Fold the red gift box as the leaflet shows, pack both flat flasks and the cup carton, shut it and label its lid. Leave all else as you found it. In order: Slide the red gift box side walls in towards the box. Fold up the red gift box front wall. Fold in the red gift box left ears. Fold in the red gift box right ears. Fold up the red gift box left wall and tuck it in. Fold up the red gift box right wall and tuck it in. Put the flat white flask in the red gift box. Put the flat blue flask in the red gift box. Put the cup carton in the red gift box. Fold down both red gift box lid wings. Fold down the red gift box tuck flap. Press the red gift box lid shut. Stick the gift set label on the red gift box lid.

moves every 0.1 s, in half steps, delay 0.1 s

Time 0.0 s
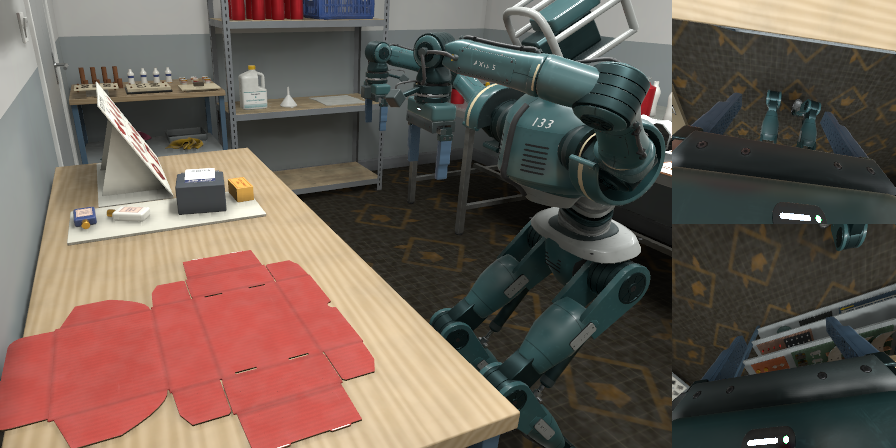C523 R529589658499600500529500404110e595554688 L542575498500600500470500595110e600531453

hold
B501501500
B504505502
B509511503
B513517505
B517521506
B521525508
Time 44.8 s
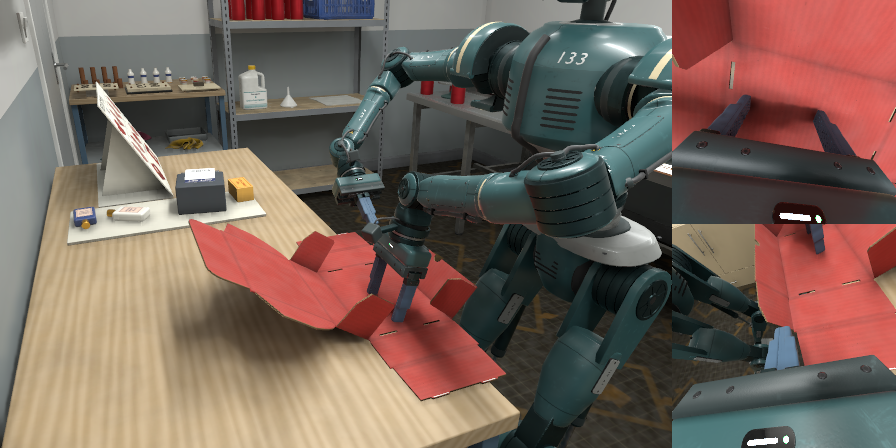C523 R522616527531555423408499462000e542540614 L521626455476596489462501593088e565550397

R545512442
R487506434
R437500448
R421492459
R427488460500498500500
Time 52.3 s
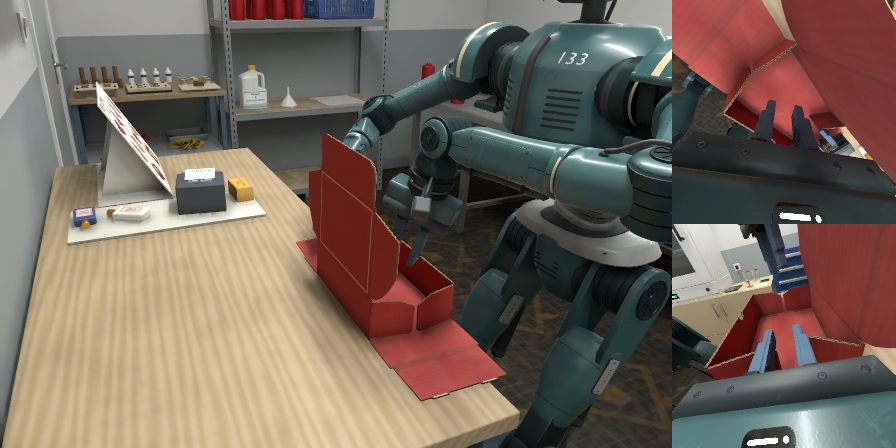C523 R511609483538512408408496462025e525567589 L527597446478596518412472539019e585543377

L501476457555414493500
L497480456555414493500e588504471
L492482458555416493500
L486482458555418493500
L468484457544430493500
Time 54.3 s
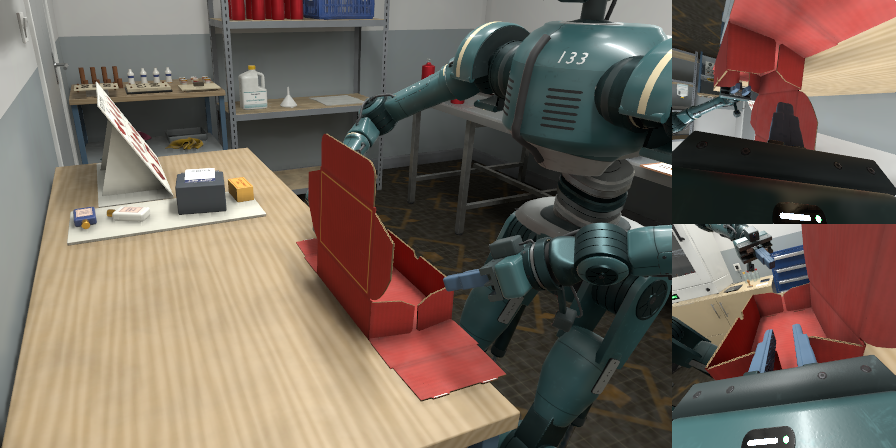C523 R511609483538512408408497462025e525567589 L542598425429549550438490422000e643543368

L515520499502502509500
L516520499502502509500
L516520499502502509500
L516522499502502509500e524524513
L516524499502502511500e522522513
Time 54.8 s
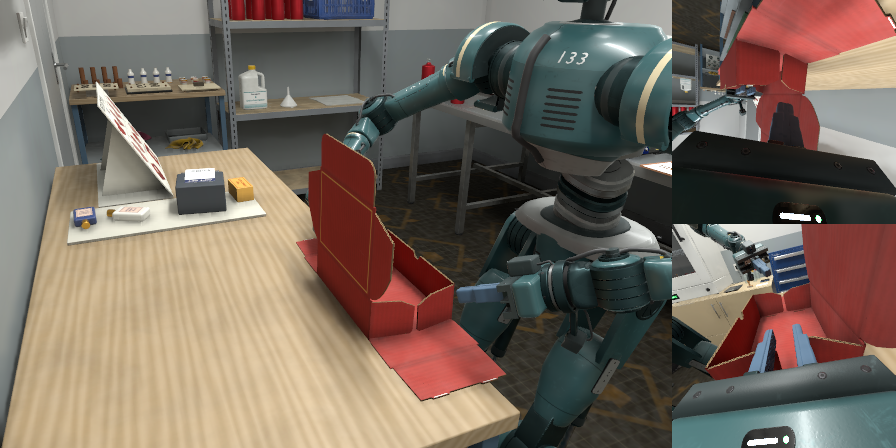C523 R511609483538512408408497462024e525567589 L547602425426541553438487423000e650547370

L516522499504504511500e525528517
L515522499504502509500
L516522499502502509500
L516522499502502509500
L515522499504502509500
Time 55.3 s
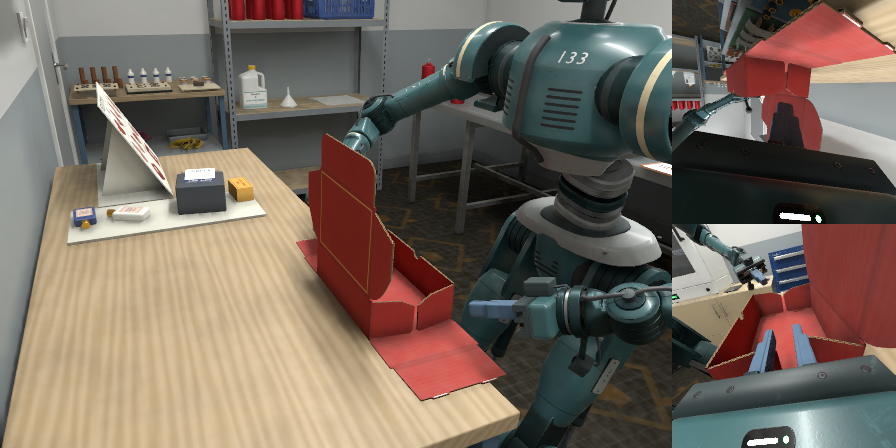C523 R511609483538512408408497462024e525567589 L552608425423532556438483424000e656554375

L517528497504502511500
L523534499505502513500
L518530500504502511500
L508518500
hold
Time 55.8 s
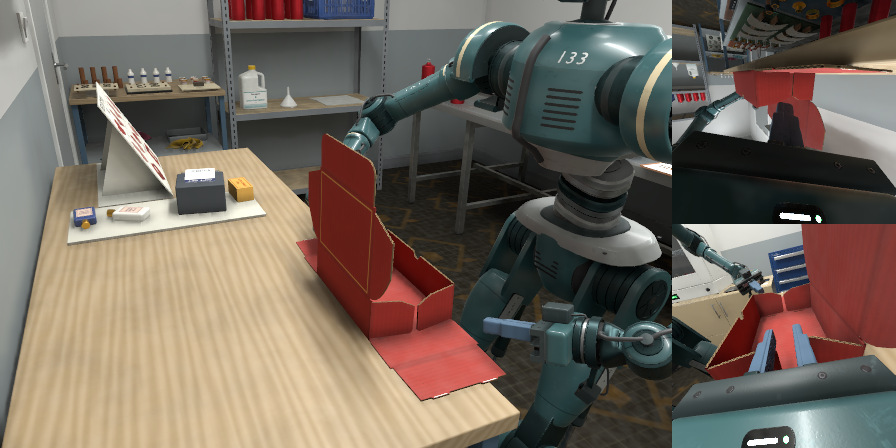C523 R511609483538512408408497462024e525567589 L558615425421521558438479424000e663563382

hold
hold
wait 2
L494502499
hold
hold
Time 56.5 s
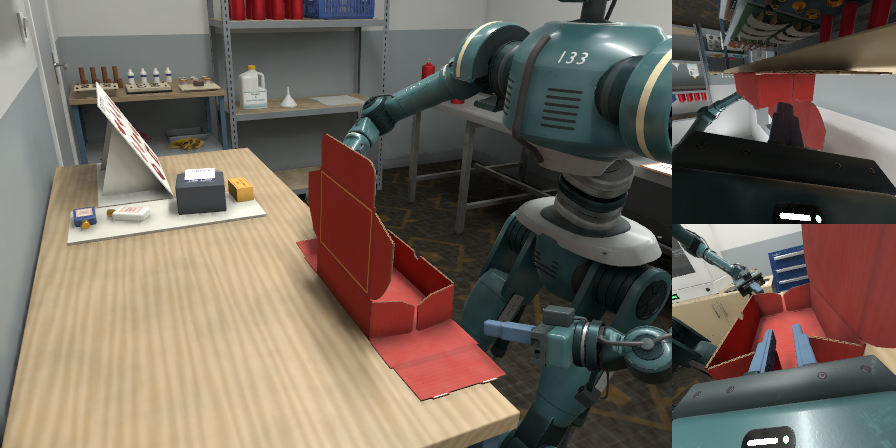C523 R511609483538512408408497462024e525567589 L558615425422521558438479424000e663564382

hold
L517526516508492500500
L535554530517486497500
L528576522515486497500
L503584507509490498500
L461556492
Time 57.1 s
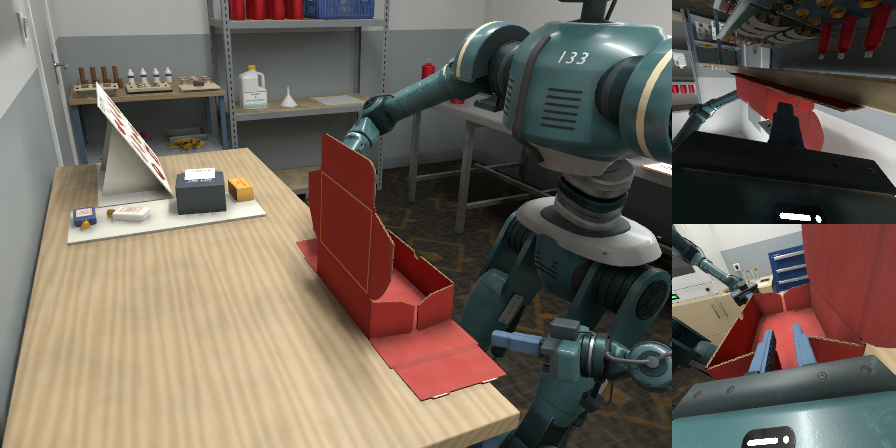C523 R511609483538512408408497462024e525567589 L563625429417517553444486418000e668572392

L432514482
L450472486e468496469
L480444496e497466465
L488432510496502501500
L478434520488508508500
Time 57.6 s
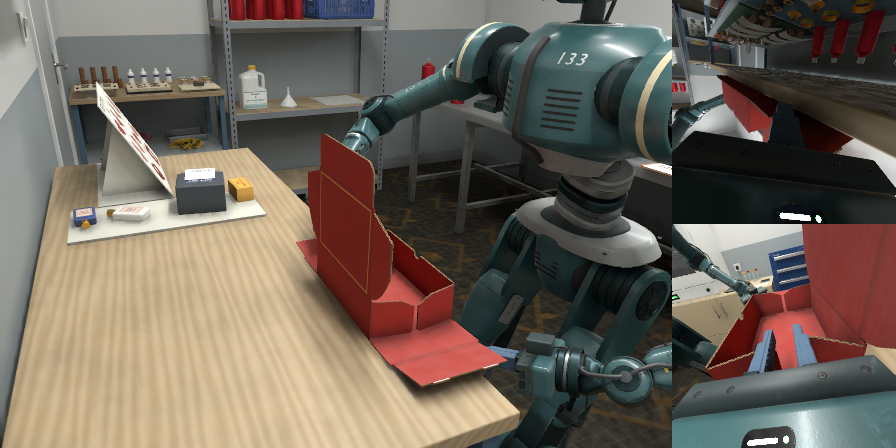C523 R511609483538511408408497461025e525567589 L553626427416517552446488417000e661577390

L467450522470518518500
L461464521454528527500
L462478515447534530500
L465484513446534534500
L465490513449534538500
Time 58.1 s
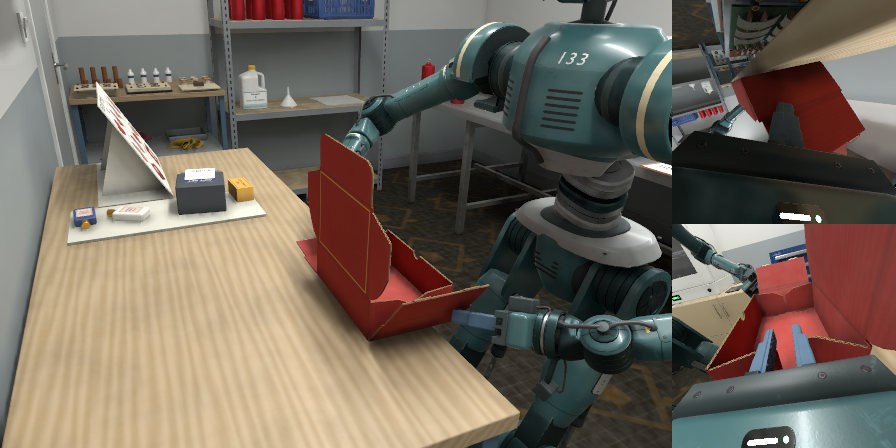C523 R512610482539512409408498461023e525568588 L546614432424521562437453438000e653572382

L464494515451532541540
L467494514452530543540
L469494510456528546540
L470492508455526548540e479540524
L474492509457524548540e484550538
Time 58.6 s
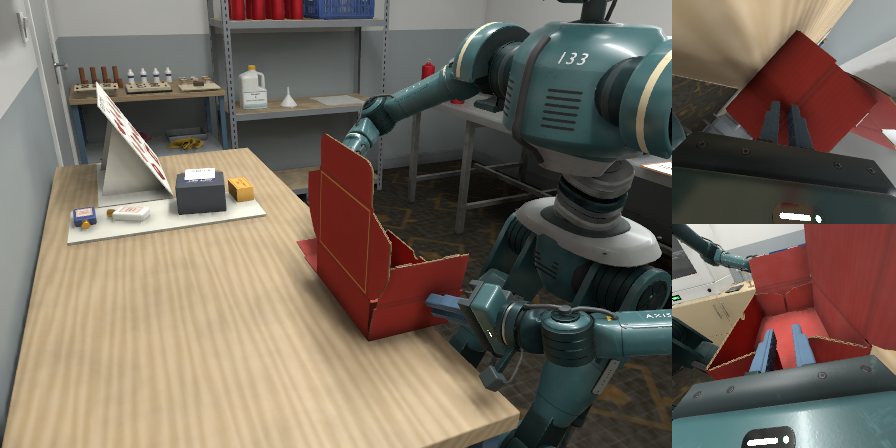C523 R512610482539512409408498461023e525568588 L537612435435523573454412488018e643577381

L478492508462522545539e485552542
L478490508468520538500e483566562
L478490506481514521500e479552553
L480490506493510503500e473522521
L480486506498508498500e472502498
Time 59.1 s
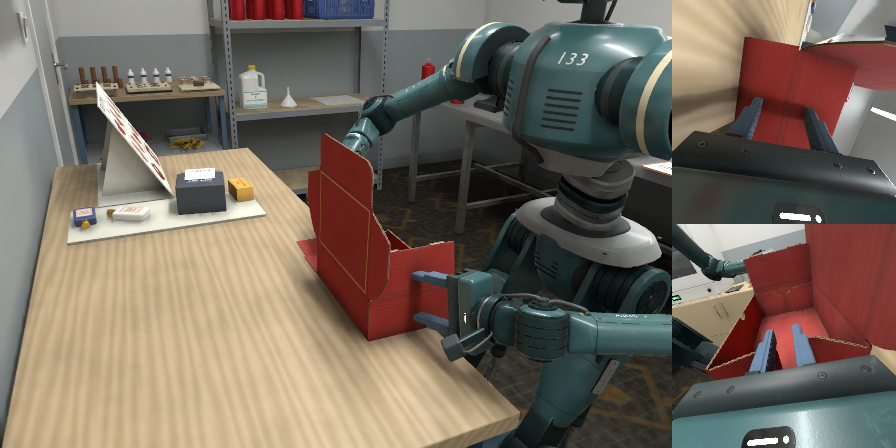C523 R512610482539512408408498461023e525568588 L532609437442524578491403523063e638591394

L482486507501506496500
L485486505503506496500
L487488503
L491494504500502498500
hold
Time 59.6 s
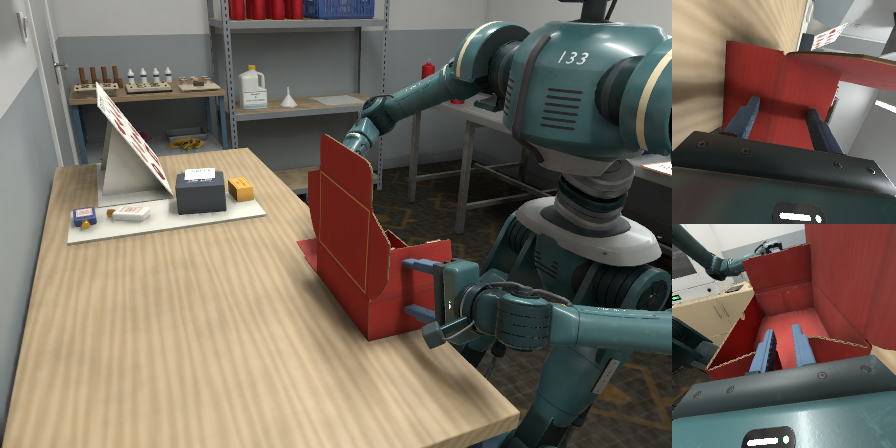C523 R511610482539512408408498461023e525567588 L528605438447525581490403524066e632591393

L498502502
hold
L498504502496500497500
L493506513470502488500
L489510522444504476500
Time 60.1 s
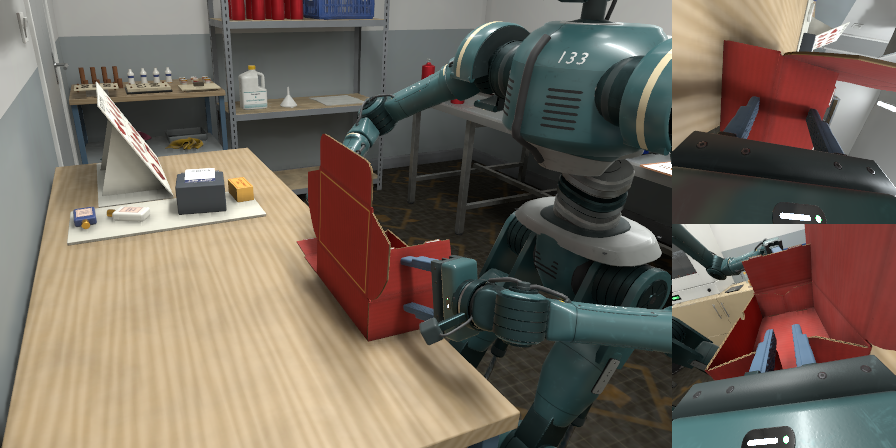C523 R511610482539512408408498461023e525567588 L528605439448530580488405528066e631591392

L489512522432502472500e434456456
L490516518430500471500e417472479
L490520516430500471500e400482500
L491522514430500471500e386486517
L491524512428498475500e385488531
